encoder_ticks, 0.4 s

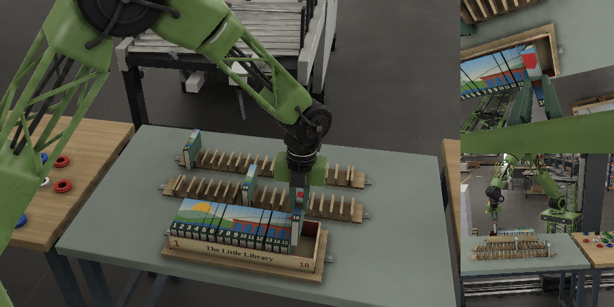R joints 15 37 105 -5 41 -47, 792 -217 156, -5 -5 -100, 58 -81 1, 18. Torso joints 640. Base. Camera 199 -758 933, 48 64 -61, 77 -63 -6
2224,2465,3238,1990,2515,1510,18,640,0,0,2048

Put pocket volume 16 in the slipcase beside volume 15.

2222,2482,3250,1984,2483,1519,9,641,0,0,2048
